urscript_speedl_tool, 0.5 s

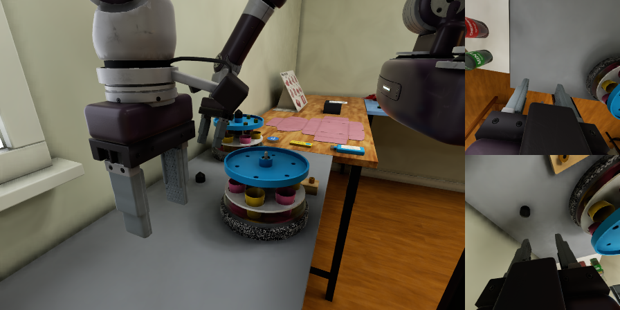R -69 228 662, -24 92 -31, 77 -1 -64, 51. L -85 159 232, 0 100 0, 43 0 90, 55. Base. Camera 370, 0 38 93, 100 1 0

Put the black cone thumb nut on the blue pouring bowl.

speedl(in_tool([0.050, -0.078, 0.143, -0.01, 0.11, 0.00]), a=5) # right
rq_move(117) # right
speedl(in_tool([0.000, 0.000, 0.000, 0.00, 0.00, 0.00]), a=5) # left
rq_move(106) # left
set_base([0.000, 0.000, 0.000])
